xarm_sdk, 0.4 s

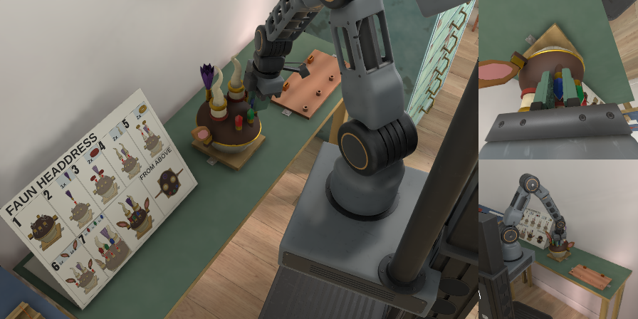R 370 -182 156, 13 12 -99, -75 67 -2, 16. Base. Camera 32 754 1152, 24 -58 -78, -92 -38 0
arm.set_servo_cartesian([369.7, -181.8, 156.3, -179.1, 9.8, -131.6])
arm.set_gripper_position(143)
base.move(0.0, 0.0, 0.0)

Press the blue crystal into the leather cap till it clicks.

arm.set_servo_cartesian([370.2, -180.6, 157.2, -179.6, 9.9, -131.8])
arm.set_gripper_position(279)
